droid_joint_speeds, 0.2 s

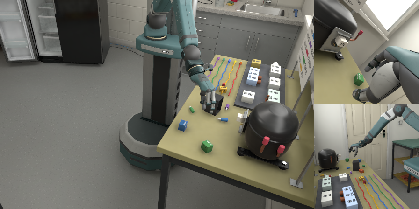R joints -39 41 95 -14 2, 595 460 109, 27 25 -93, 74 57 36, 31, tips 15 15 124, 15 79 125, 6 44 74. Torso joints 628. Base. Camera 1388 559 643, -77 -30 -57, -40 92 5

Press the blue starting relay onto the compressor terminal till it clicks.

[0.03, -0.07, 0.14, 0.00, -0.97, 0.68, 0.000, 0.000, 0.000, 0.000, 0.000, 0.000, 0.000, 0.000, 0.000, 0.000, 0.000, 0.000, 0.00]
